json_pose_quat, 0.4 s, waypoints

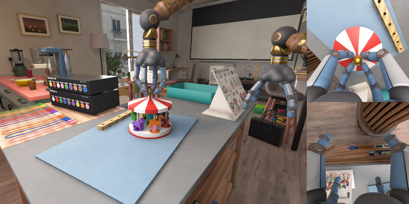R 407 10 130, 0 0 -100, 0 100 0, 195, tips 0 -110 179, 109 0 179, 0 109 179, -109 0 179. L 447 542 195, 0 0 -100, 39 92 0, 38, tips 0 28 178, 29 0 179, 0 -29 179, -29 0 179. Base. Camera -259 548 346, 96 -3 -28, -3 -100 0
{"right": {"position": [0.407, 0.010, 0.130], "rotation": [0.001, 0.000, -1.000, 0.001], "gripper": 0.195, "thumb": [0.000, -0.110, 0.179], "index": [0.109, 0.000, 0.179], "middle": [0.000, 0.109, 0.179], "ring": [-0.109, 0.000, 0.179]}, "left": {"position": [0.447, 0.542, 0.195], "rotation": [0.002, 0.198, 0.980, 0.001], "gripper": 0.038, "thumb": [0.000, 0.028, 0.178], "index": [0.029, 0.000, 0.179], "middle": [0.000, -0.029, 0.179], "ring": [-0.029, 0.000, 0.179]}, "base": [0.000, 0.000, 0.000]}

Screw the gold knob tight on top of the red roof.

{"right": {"position": [0.408, 0.011, 0.130]}, "left": {"position": [0.447, 0.542, 0.196], "rotation": [-0.002, 0.113, 0.994, 0.000], "gripper": 0.037, "thumb": [0.000, 0.027, 0.178]}}
